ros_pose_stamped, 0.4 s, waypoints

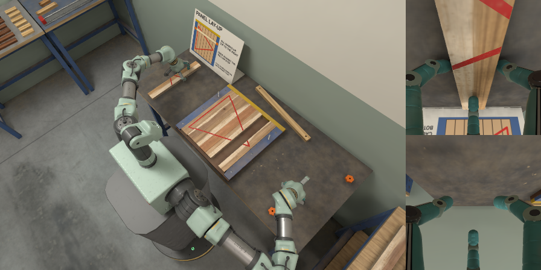R 481 -419 988, 68 0 -74, 37 87 34, 67, tips 0 -42 147, 36 21 147, -36 21 147. L 579 578 873, 32 0 -95, -46 87 -16, 74, tips 0 45 147, 39 -22 147, -39 -22 147. Base. Camera -12 -449 2163, 26 40 -88, 75 -66 -8
right_pose: {position: {x: 0.4811, y: -0.4192, z: 0.9882}, orientation: {x: 0.241, y: 0.900, z: 0.096, w: 0.351}}
right_gripper: {position: 0.0674}
right_thumb: {thumb_x: 0.0000, thumb_y: -0.0418, thumb_z: 0.1467}
right_index: {index_x: 0.0360, index_y: 0.0210, index_z: 0.1469}
right_middle: {middle_x: -0.0361, middle_y: 0.0207, middle_z: 0.1468}
left_pose: {position: {x: 0.5785, y: 0.5776, z: 0.8729}, orientation: {x: -0.247, y: 0.955, z: -0.043, w: 0.158}}
left_gripper: {position: 0.0738}
left_thumb: {thumb_x: 0.0000, thumb_y: 0.0453, thumb_z: 0.1465}
left_index: {index_x: 0.0389, index_y: -0.0223, index_z: 0.1467}
left_middle: {middle_x: -0.0386, middle_y: -0.0221, middle_z: 0.1470}
base: {forward: 0.0000, left: 0.0000, turn_left: 0.000}

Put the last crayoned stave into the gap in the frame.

right_pose: {position: {x: 0.4812, y: -0.4191, z: 0.9879}, orientation: {x: 0.241, y: 0.899, z: 0.099, w: 0.351}}
right_gripper: {position: 0.0678}
right_thumb: {thumb_x: 0.0000, thumb_y: -0.0426, thumb_z: 0.1468}
right_index: {index_x: 0.0368, index_y: 0.0214, index_z: 0.1469}
right_middle: {middle_x: -0.0360, middle_y: 0.0205, middle_z: 0.1466}
left_pose: {position: {x: 0.5792, y: 0.5782, z: 0.8734}, orientation: {x: -0.247, y: 0.955, z: -0.043, w: 0.158}}
left_gripper: {position: 0.0502}
left_thumb: {thumb_x: 0.0000, thumb_y: 0.0355, thumb_z: 0.1461}
left_index: {index_x: 0.0299, index_y: -0.0175, index_z: 0.1463}
left_middle: {middle_x: -0.0296, middle_y: -0.0173, middle_z: 0.1466}
base: {forward: 0.0000, left: -0.0008, turn_left: 0.000}
